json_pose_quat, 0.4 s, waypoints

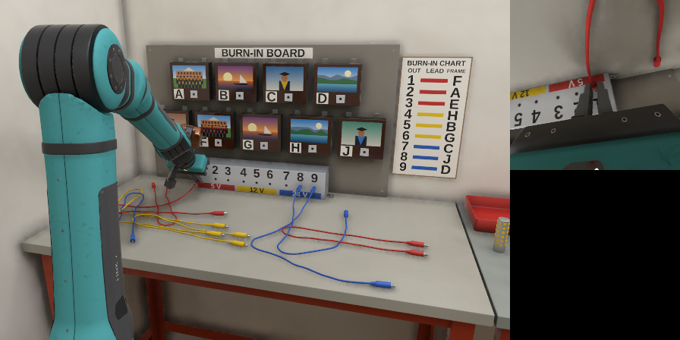R 752 241 844, 71 11 -70, -15 99 0, 10. Camera -325 -465 1277, 86 41 -30, 43 -90 -1
{"arm": {"position": [0.752, 0.241, 0.844], "rotation": [0.388, -0.070, 0.918, 0.029], "gripper": 0.010}}

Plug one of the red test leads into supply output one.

{"arm": {"position": [0.768, 0.242, 0.845], "gripper": 0.000}}
